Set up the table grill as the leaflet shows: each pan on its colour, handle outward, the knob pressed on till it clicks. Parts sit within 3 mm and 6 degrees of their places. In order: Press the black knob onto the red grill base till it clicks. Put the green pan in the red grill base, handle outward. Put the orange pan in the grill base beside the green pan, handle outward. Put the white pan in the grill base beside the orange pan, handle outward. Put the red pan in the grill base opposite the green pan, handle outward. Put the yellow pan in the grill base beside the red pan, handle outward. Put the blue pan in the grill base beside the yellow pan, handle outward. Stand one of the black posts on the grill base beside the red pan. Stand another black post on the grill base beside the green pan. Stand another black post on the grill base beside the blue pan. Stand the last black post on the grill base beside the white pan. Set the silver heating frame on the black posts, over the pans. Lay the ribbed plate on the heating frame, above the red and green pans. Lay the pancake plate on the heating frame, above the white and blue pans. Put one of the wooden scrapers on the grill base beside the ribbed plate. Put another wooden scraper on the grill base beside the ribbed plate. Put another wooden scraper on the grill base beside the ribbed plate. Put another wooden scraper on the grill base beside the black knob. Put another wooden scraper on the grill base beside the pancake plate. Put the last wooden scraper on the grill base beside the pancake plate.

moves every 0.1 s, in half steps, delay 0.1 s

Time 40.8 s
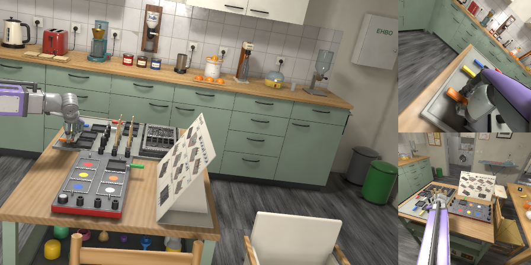C520 R383679636500600500493500600018t515530622i524560622m506566623r492531578l481532571e368627596

hold
Ri500501500
Rt501511496i499497499m500495498r500500498l501500499
Rt502522492i498492498m500490497r500499496l502500497
Rt503529488i498486496m499486495l502499496
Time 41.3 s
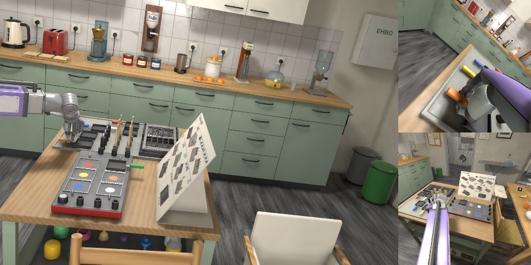C520 R383679636500600500493500600014t515533621i524560622m506564622r492531578l482532570e368627596

Rt503525489i497484495r500499496l502499496
Ri497483494m499489495r500499496l502499496
Rt504525489i497485495r500499496l501499496
Rr500499496l501499496
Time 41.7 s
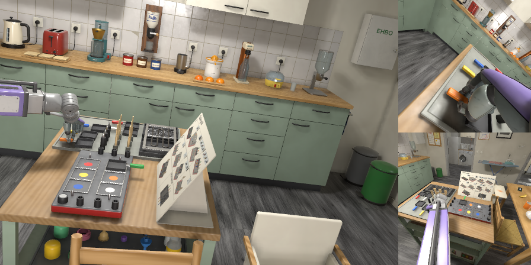C520 R383679636500600500493500600010t514535621i523559622m505561621r492530573l483530565e368627596

R500492497r500499496l501500496
R500484497r500499496
R500474497t505525488r500499496l501500498
R499468498r500499496l500500498
